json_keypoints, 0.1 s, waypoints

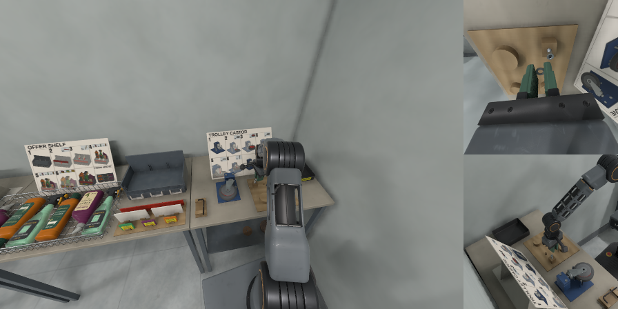R 552 -186 923, 1 0 -100, 100 1 1, 14. Base. Camera 22 141 1582, 74 -23 -63, -30 -96 0
{"arm": {"points": [551.5, -185.6, 1043.2, 535.0, -186.3, 923.1, 569.5, -185.8, 923.3]}, "base": [0.0, 0.0, 0.000]}

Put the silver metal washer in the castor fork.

{"arm": {"points": [543.2, -131.7, 1048.8, 526.8, -132.1, 928.9, 559.1, -131.3, 928.8]}, "base": [-0.1, 0.0, 0.000]}
